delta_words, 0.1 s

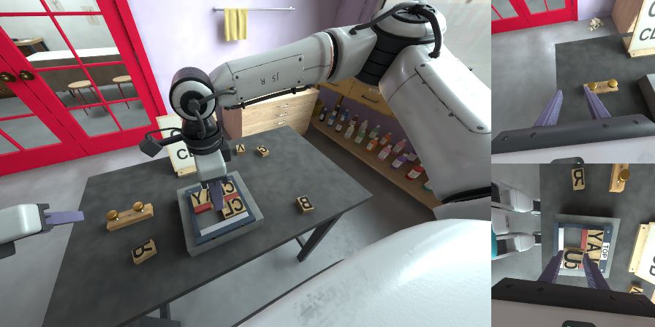R -75 353 243, 0 100 0, -34 0 94, 49. L -435 368 180, -25 81 52, 91 0 42, 54. Base. Camera 495, 0 70 72, 100 0 0

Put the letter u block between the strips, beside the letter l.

R left 8 down 21 near 10 ccw 4 tipleft 1 close 10 L left 5 down 4 near 1 tipaway 0 B500500500
